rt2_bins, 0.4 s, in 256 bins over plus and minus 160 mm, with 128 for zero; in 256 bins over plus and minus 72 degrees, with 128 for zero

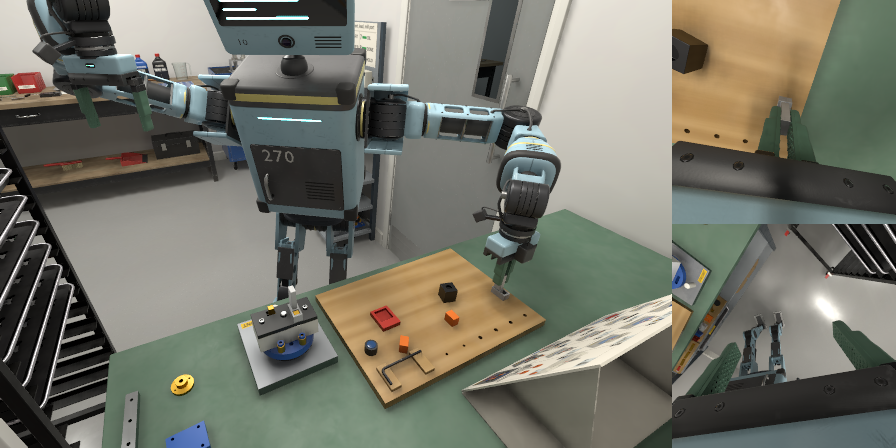R 410 -257 410, 0 0 -100, 0 -100 0, 110. L 321 551 65, 0 1 -100, -62 79 1, 9. Base. Camera 1008 296 603, -83 -16 -53, -19 98 0

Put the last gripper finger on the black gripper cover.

0 128 128 128 128 128 128 0 128 128 130 128 128 128 255 128 128 128
